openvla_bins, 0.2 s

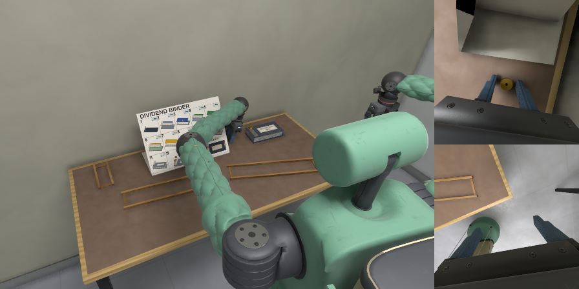R 683 -75 1273, -2 79 61, 96 -15 23, 110. L 69 -35 1643, -25 82 52, -36 -57 73, 42. Base. Camera 996, 2 -79 -61

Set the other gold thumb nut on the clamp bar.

128 128 128 128 128 128 255 128 128 128 128 128 128 44 128 128 128
